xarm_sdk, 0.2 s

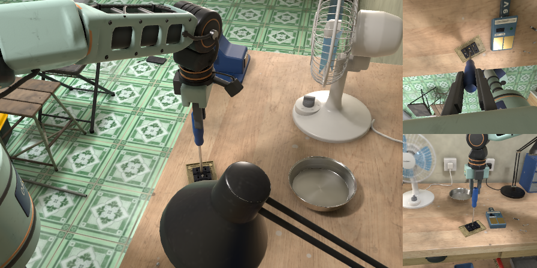R 556 -206 188, 0 0 -100, -64 -77 0, 19. Camera 269 -782 775, 32 65 -69, 87 -49 -5
arm.set_servo_cartesian([556.2, -206.0, 187.9, -180.0, 0.3, -40.0])
arm.set_gripper_position(200)

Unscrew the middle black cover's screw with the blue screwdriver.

arm.set_servo_cartesian([553.6, -207.0, 188.4, -180.3, -0.1, -80.0])
arm.set_gripper_position(0)
